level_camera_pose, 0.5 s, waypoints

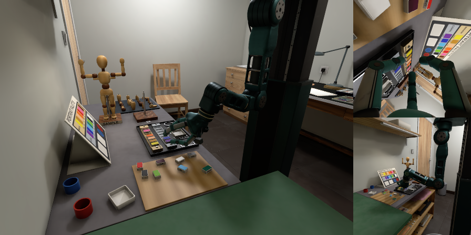R -28 344 679, -85 49 18, -45 -86 23, 38, tips 0 -28 153, 23 14 152, -24 14 153. Base. Camera 1215, 0 37 93, 100 1 0
R493586420415549518455414523038t500500500i500500500m500500500 B500500500

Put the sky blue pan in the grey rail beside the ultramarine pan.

R495586411416552484456418464038i499500500
